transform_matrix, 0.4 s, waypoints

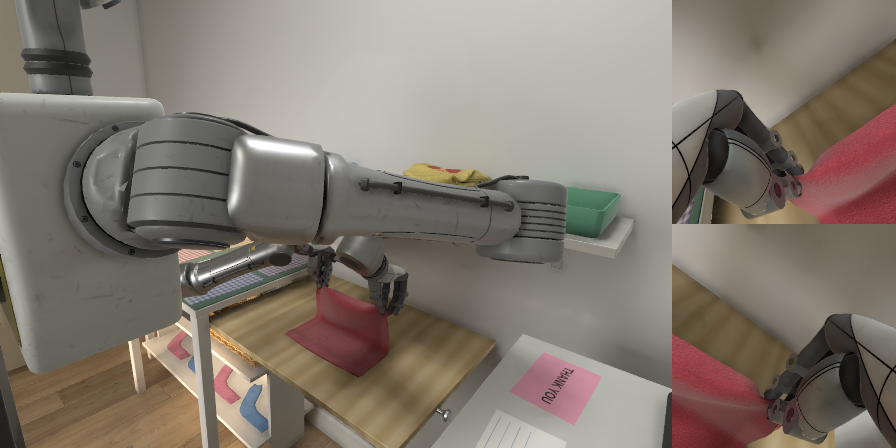R 618 -87 847, 13 0 -99, 99 3 13, 0, tips 17 39 133, 26 52 135, 5 50 134, -11 51 131. L 607 118 846, 13 0 -99, -99 -3 -13, 0, tips 17 -39 134, 26 -52 135, 8 -52 136, -12 -51 131. Base. Camera -69 -563 1299, 70 66 -29, 69 -72 2
right matrix: -0.029 0.991 0.133 0.618 1.000 0.029 0.003 -0.087 -0.001 0.133 -0.991 0.847; gripper: 0.000; thumb: 0.017 0.039 0.133; index: 0.026 0.052 0.135; middle: 0.005 0.050 0.134; ring: -0.011 0.051 0.131
left matrix: 0.034 -0.990 0.134 0.607 -0.999 -0.034 0.002 0.118 0.003 -0.134 -0.991 0.846; gripper: 0.000; thumb: 0.017 -0.039 0.134; index: 0.026 -0.052 0.135; middle: 0.008 -0.052 0.136; ring: -0.012 -0.051 0.131
base: 0.000 0.000 0.000

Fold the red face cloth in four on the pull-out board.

right matrix: -0.030 0.990 0.135 0.620 1.000 0.030 0.004 -0.087 0.000 0.135 -0.991 0.847; thumb: 0.021 0.076 0.114; index: 0.018 0.030 0.123; middle: 0.006 0.039 0.128
left matrix: 0.034 -0.990 0.137 0.609 -0.999 -0.034 0.002 0.117 0.003 -0.137 -0.991 0.848; thumb: 0.022 -0.077 0.114; index: 0.018 -0.030 0.124; middle: 0.005 -0.039 0.128
base: 0.000 0.000 -0.001
